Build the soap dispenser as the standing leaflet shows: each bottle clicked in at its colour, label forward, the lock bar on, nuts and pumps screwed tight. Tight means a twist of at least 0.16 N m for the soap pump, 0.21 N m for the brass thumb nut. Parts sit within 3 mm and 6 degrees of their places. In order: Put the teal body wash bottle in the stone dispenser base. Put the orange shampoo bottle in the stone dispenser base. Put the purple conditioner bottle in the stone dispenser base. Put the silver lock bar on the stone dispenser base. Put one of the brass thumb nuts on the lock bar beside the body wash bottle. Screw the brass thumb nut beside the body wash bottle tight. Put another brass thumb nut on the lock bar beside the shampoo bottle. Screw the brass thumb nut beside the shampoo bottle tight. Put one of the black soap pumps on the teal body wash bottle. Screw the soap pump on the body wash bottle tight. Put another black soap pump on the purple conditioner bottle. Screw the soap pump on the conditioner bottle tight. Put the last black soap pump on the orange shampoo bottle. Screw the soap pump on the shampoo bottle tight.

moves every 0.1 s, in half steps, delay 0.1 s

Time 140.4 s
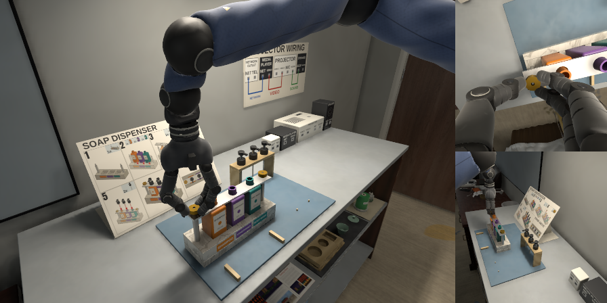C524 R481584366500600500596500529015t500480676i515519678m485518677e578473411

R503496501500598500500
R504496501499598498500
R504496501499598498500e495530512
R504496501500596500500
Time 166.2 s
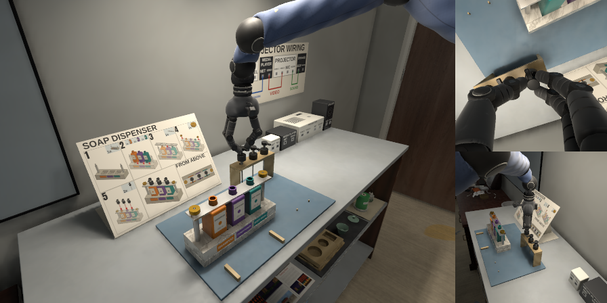C524 R515577440500600500403500475011t500483676i515517678m485517678e623460441

R499408498e507454468
R500404494e506454467
R500412485500502500500e503462470
R500422475500506500500e504466472
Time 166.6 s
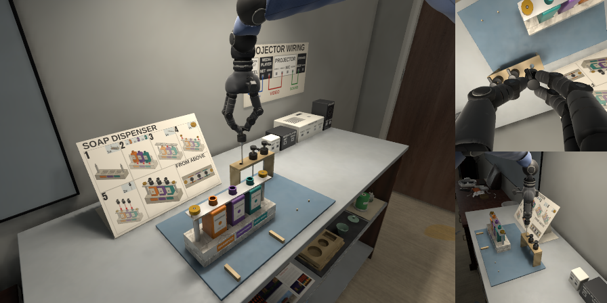C524 R516557440499600500403499475011t500483676i515517678m485517678e625450434

R505438448500508500500
R507450422500510500500
R508462401500514500500e505474477
R509474390498514501500e504464467
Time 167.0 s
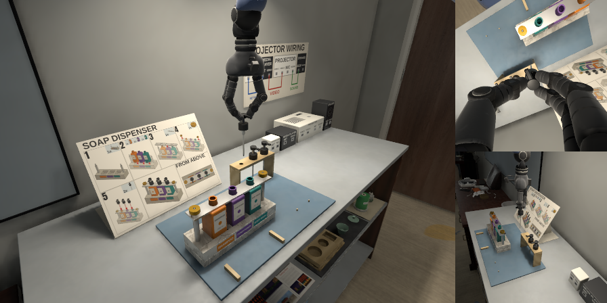C524 R516545428498600500402498482011t500483676i515517678m485517678e628443429

R508484393498512501500e502474474
R509492403498512501500e496492489
R506500418498510501500e493502498
R504504434498508501500e492506501
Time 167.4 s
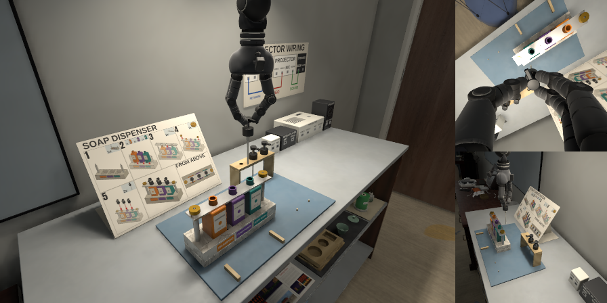C524 R518542406498600501400498491011t500483676i515517678m485517678e629436424

R504512453e491510505
R502516472
R500510487
R500502494
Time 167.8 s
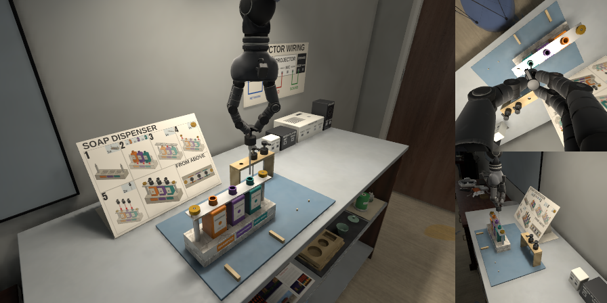C524 R519545398497600500400497494011t500483676i515517678m485517678e628437424

hold
hold
R501506497500506500500
R502516499500510500500
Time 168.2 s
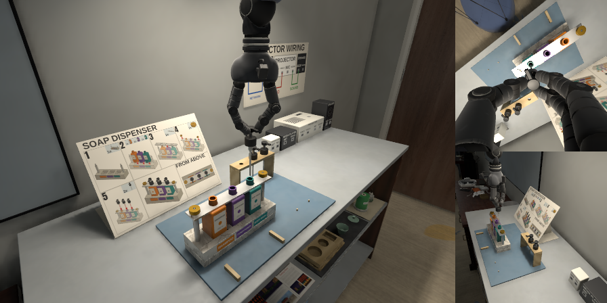C524 R519545397497600500400497495011t500483676i515517678m485517678e628438424

R499526498
R499536498500502500500
R499546496
R499554496e488528521
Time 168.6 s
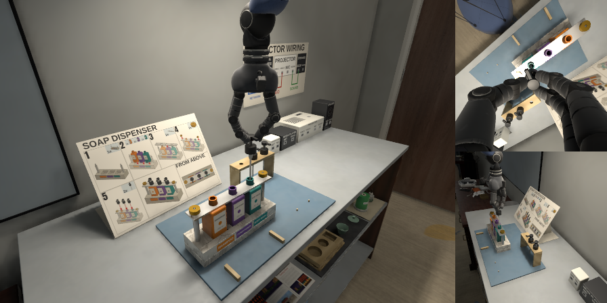C524 R519553398497600500400497499011t500483676i515517678m485517678e626441427

R499554496501500502500e487528519
R501552496e487528519
R501546497
R499538498
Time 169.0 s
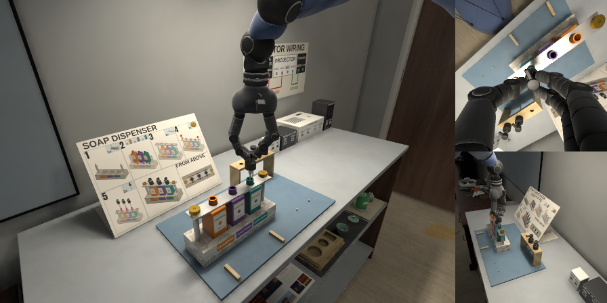C524 R519565398497600500400497499011t500483676i515517678m485517678e623447431

R499532496
R499524496
R499514498
R501510497
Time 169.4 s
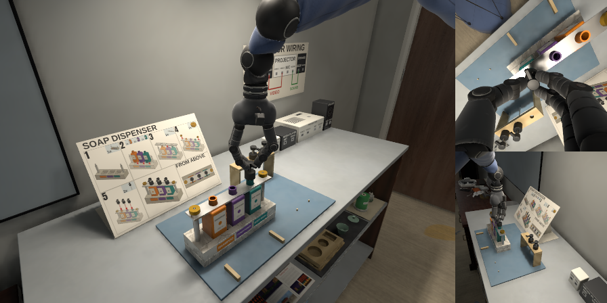C524 R519571398497600500400497499011t500483676i515517678m485517678e621452433

R501508497
R499506498
hold
hold
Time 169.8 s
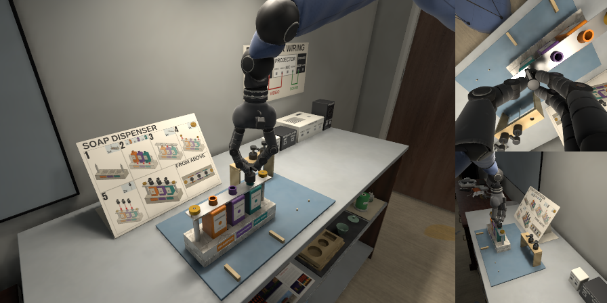C524 R519573398497600500400497499011t500483676i515517678m485517678e621453434

hold
Rt500508497i500493498m500494498
Rt500503499i500498499m500498499
Rt500499500i500501500m500501500
Rt500498500i500502500m500502500
Rt500497500i500503500m500503500
Rt500496500i500504500m500504500
Rt500489500i500512500m500512500
Rt500490500i500510500m500510500
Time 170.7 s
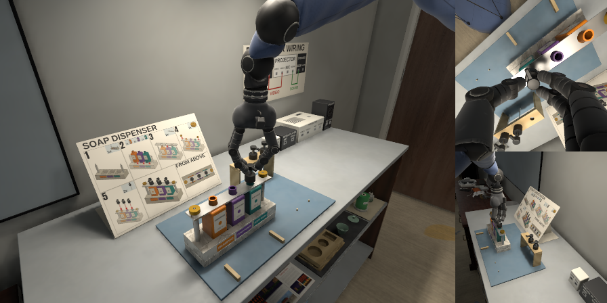C524 R519573398497600500400497499020t500479676i515521678m485521678e621453434

Rt500492500i500507500
hold
R498498494
R493498483501498497500
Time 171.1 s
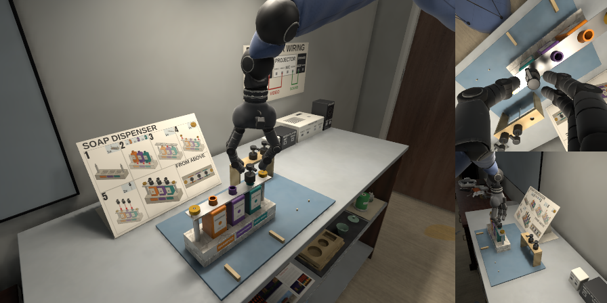C524 R519573398497600500400497499038t500469676i515530678m485530678e621453434

R484496469501496496500e469496476
R473498460501494496500e459496469
R466500458501494496500e454500466
R457500472501494497500
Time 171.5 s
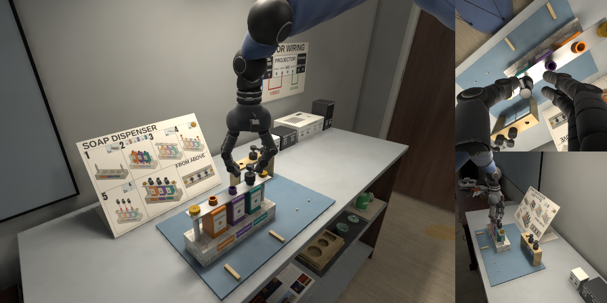C524 R515573392499600500400499496039t500468676i515530678m485530678e615452430

R452498488500492500500
R454498506500492500500
R458500520500492500500t500502500
R469500533501492502500
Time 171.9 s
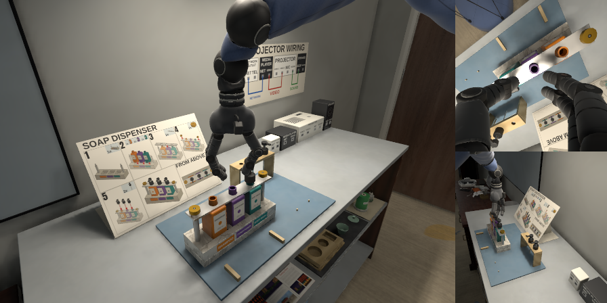C524 R505573391501600500401501490040t500468677i515530678m485530678e606453424

R484498543501492502500e499502503
R504498545500494500500t500502500e513498508
R521498540500494500500t500501500
R537500530501492502500
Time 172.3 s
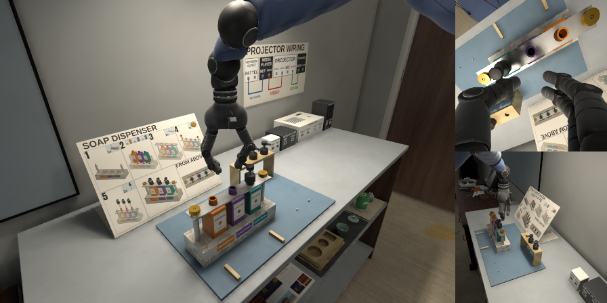C524 R503574400501600500401501485037t500470677i515530678m485530678e606453423

R546498519501492502500t500499500
R548498499502492499500t500498500
R547498483502492499500
R540500466500492500500t500497500e521490506
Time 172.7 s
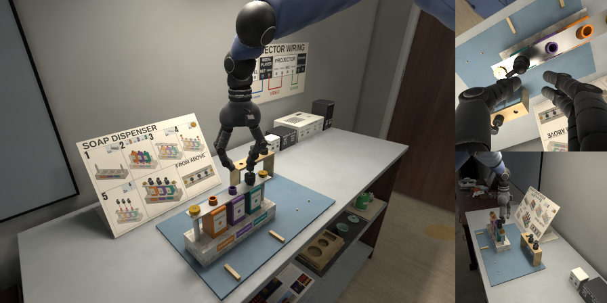C524 R513574403500600500402500479036t500471676i515530678m485530678e614452429

R527498454499494498500
R510498446499494498500t500497501
R493500446500492500500
R477500453500492500500
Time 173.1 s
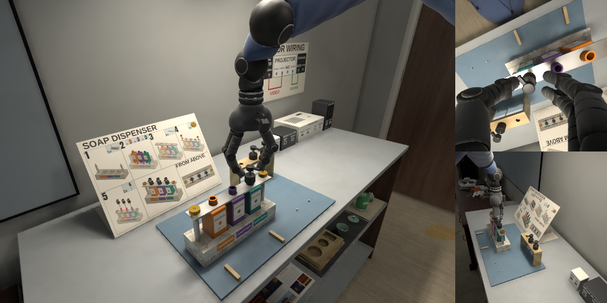C524 R517574394500600500404500473040t500468677i515530678m485530678e616449428

R465500461499494498500
R455498477499494498500t500501500e460506473
R451498492500492500500t500502499e464504474
R456498512501492502500t500503499e472506484
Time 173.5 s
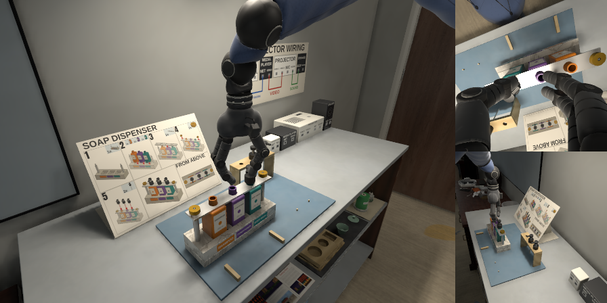C524 R509574387501600500405501468041t500466677i515530678m485530678e608450423

R463500529501492502500e481510493
R477500539501492502500t500503499e492508501
R491498545500494500500e505504509
R512496544500494500500e518500517
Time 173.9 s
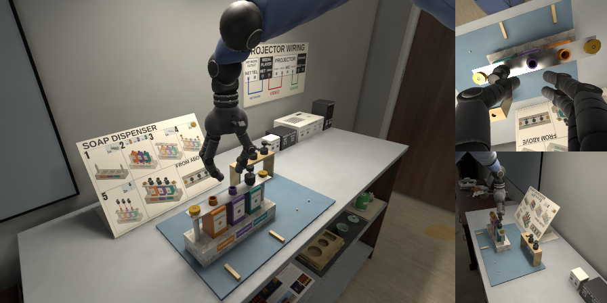C524 R503574394501600500407501463038t500469676i515530678m485530678e604451420

R527498538501492502500e528498523
R539500525501492502500e535494525
R550500511500492500500t500499501
R550498492500492500500t500498501
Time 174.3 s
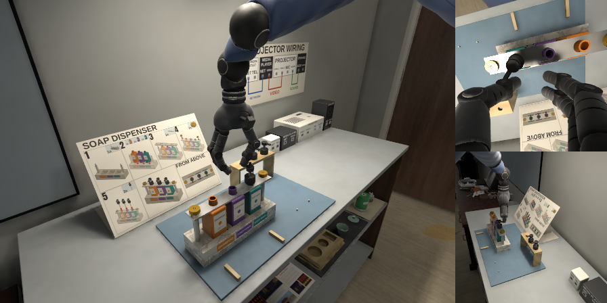C524 R509574402500600500410500457036t500471676i515530678m485530678e610450424

R547498477500494500500
R536500461502494499500t500498501
R522500451502492499500t500498501
R503498444499492498500e484496484
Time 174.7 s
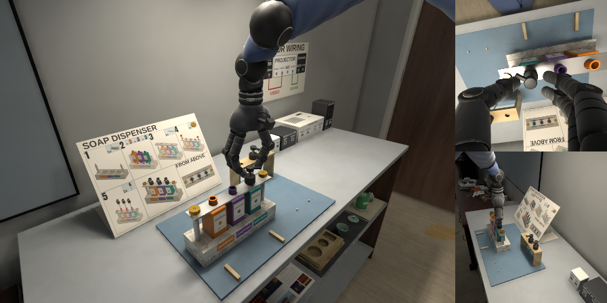C524 R518575396500600501412500453038t500469677i515530678m485530678e617448428

R487498447499492498500t500499500e474498477
R471498455499492498500e465504475
R460500467500494500500e461508477
R453500485500494500500e464510478
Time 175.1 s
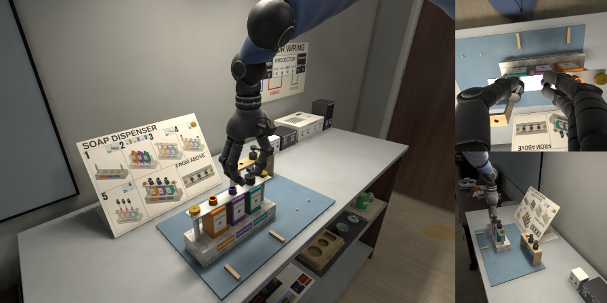C524 R515575386501600500415501447041t500467677i515530678m485530678e612447423

R450498501498492501500t500502499e467510481
R457498518498492501500t500503499
R469498533501492502500t500503499
R485500545503494501500
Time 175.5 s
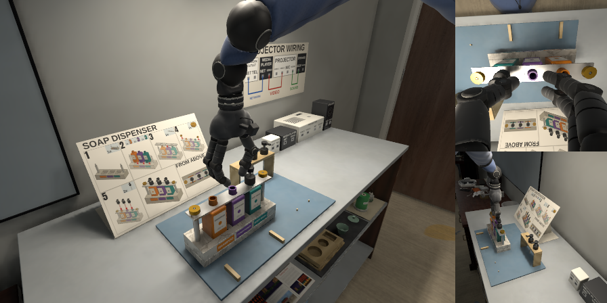C524 R505575388501600500418501443039t500468677i515530678m485530678e605448418

R500498546501494502500
R520498542501492502500
R534498535500492500500e531492519
R544500520500492500500
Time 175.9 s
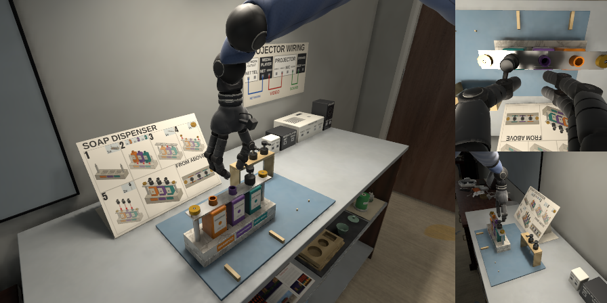C524 R506575398500600500421500438037t500471676i515530678m485530678e608449421

R549498503502492499500t500498500
R550500486502492499500
R543500472500494500500t500497501
R527500466500494500500
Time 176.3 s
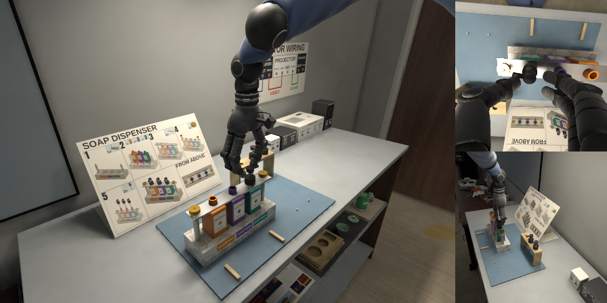C524 R517575398500600500425500434038t500470676i515530678m485530678e616446424

R514498470e500496494
R504498486499498498500
R498498507i500497500m500497500
R496498520t500504499i500497499m500498500
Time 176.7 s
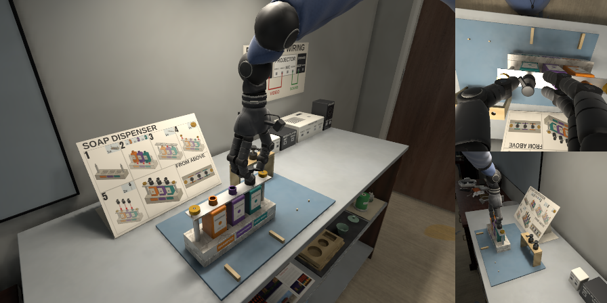C524 R519575394500600500427500432040t500468677i515530678m485530678e617444424

R494498521t500508498i500494499m500495499
R495496512t500513497i500492498m500493498
Rt500501500i500499500m500499500
Ri500503501
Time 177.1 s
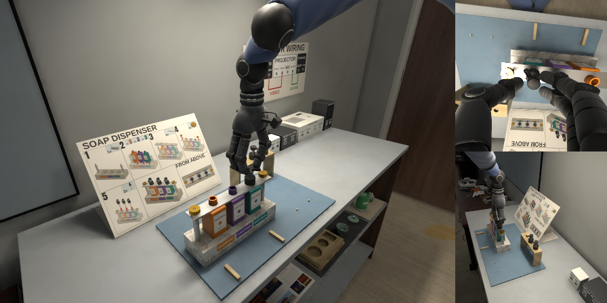C524 R519575398500600500427500432024t500477675i515523677m485524677e618445425

Rt500497502i500502502m500500502
Rt500502500i500499500m500499500
Rt500501500i500498500m500498500
Ri500499500m500499500
R499498496
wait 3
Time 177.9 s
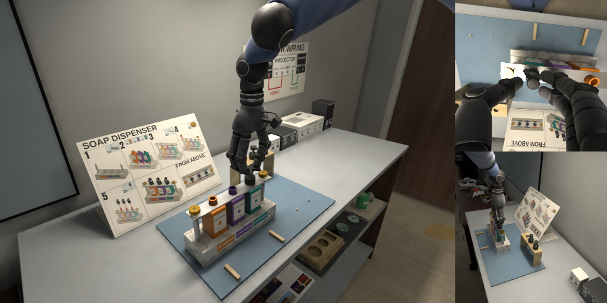C524 R519575398500600500427500432027t500474676i515524678m485524678e618445425

hold
R501500497t500503501i500495500m500496500
Rt500504501m500495500
Rt500504500i500494500m500495500
Rt500506500i500494500m500495500
R499498496t500506500i500494500m500495500
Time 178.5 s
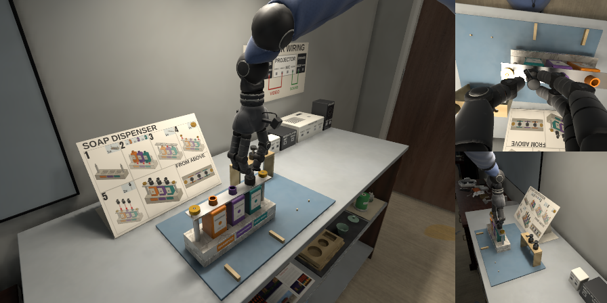C524 R519575398500600500427500432019t500478677i515520678m485520678e618445425

Rt500505500i500500499m500495500
Rt500501499i500498499m500499499
Rt500507496i500492497m500494497
Rt500513494i500487496m500490496
Rt500513495m500489496
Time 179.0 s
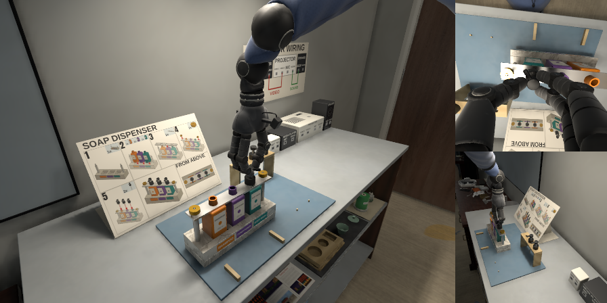C524 R519575398500600500427500432013t500482676i515518678m485518678e618445425

R499496498500502500500
R501496497500510500500t500513495
R501498497500518500500i500488496
R501498496500524500500m500489496
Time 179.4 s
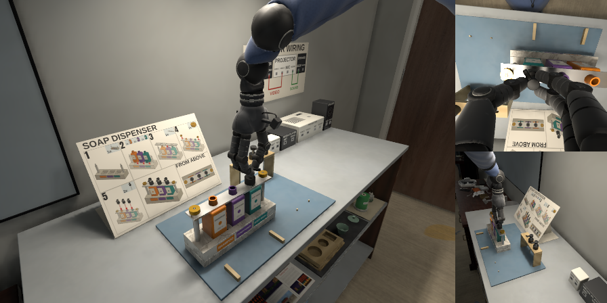C524 R519576398500600500425500434011t500483676i515517678m485516678e618446426

R501496496502530499500t500515494i500486495m500488496e493508504
R501498496502534499500m500488495
R501498496500536500500t500516493i500486494m500487495
R501498496500536500500e497514509
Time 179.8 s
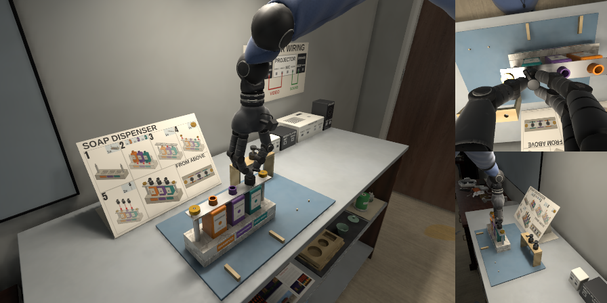C524 R519576398500600500412500452010t500483676i515516678m485516678e618447428

R499498496499538498500i500485494
R499496496499538498500t500517493m500487495
R501498496500536500500
R501498496502534499500t500517492m500486494e498510507
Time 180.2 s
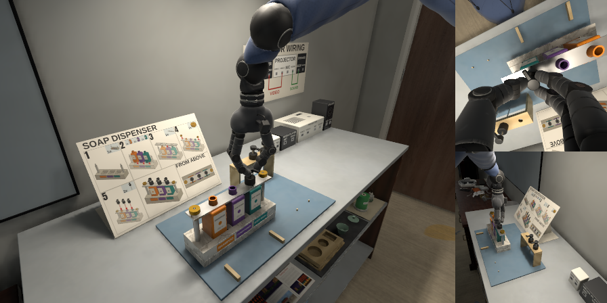C524 R519576398501600500402501479010t500483676i515516678m485516678e618450430

R499496496502532499500
R499496496500528500500
R499498498500522500500
R499498498500514500500
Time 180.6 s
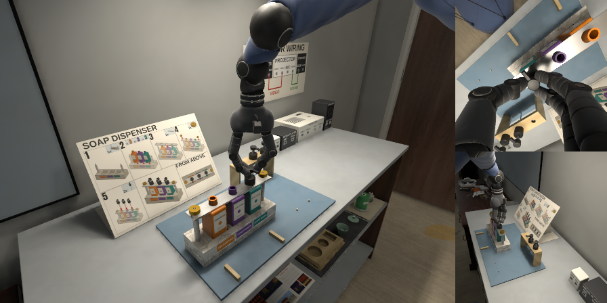C524 R519576397500600500400500502010t500484676i515515678m485516677e618453432

R499496496
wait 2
Rt500509497i500493498m500493498
Rt500501500i500499500m500499500
Rt500499500i500502500m500501500
Rt500497500i500503500m500503500
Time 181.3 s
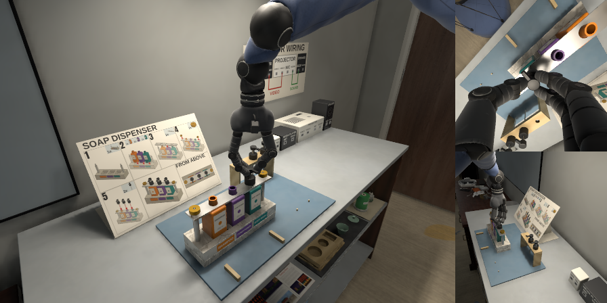C524 R519575397500600500400500508012t500483677i515516678m485517678e618453432

R499498498t500497499i500504499m500503499
Rt500494500i500507500m500506500
Ri500507500m500507500
Rt500496500m500504500
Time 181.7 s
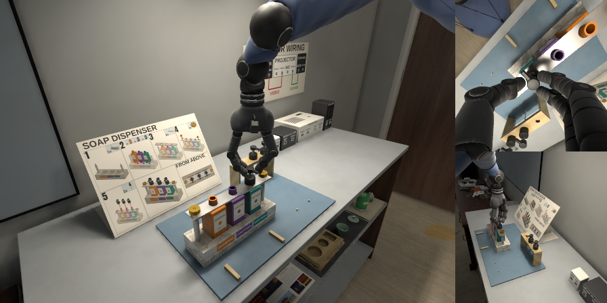C524 R519575397500600500400500508021t500478676i515522678m485522678e617453432

Rt500498500i500502500m500501500
hold
R501488496i500499500
R501470496e505482490
R502460508500498500500
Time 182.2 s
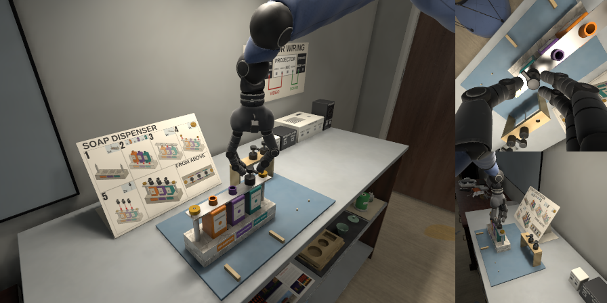C524 R519575397500600500400500508027t500475676i515525678m485524678e618453432

R505466528500494500500
R507480556500490500500
R510494583500484500500
R514504605500480500500e529502518
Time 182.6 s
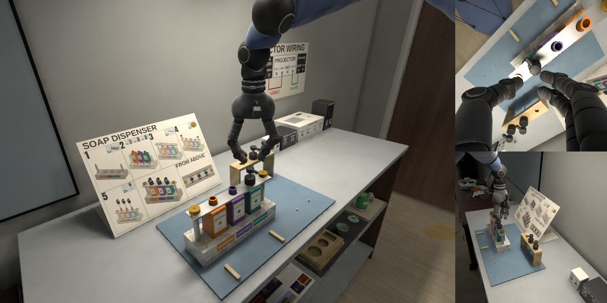C524 R520568404500600500400500504027t500475676i515524678m485524678e623449432

R516508617502478499500e528502516
R517508619502476499500e524506517
R515510615502476499500e521508519
R513512601503480501500e513508515
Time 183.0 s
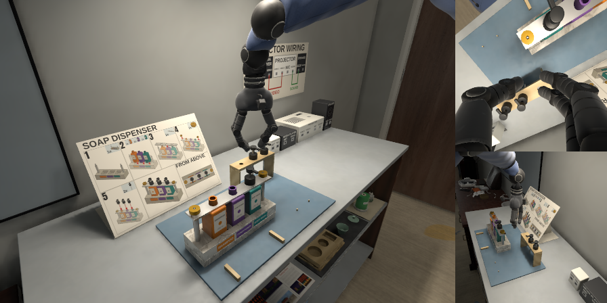C524 R524570429501600499401501487027t500475676i515524678m485524678e630449436

R511514582503486501500
R508518558502490499500
R505524534502492499500
R500520515
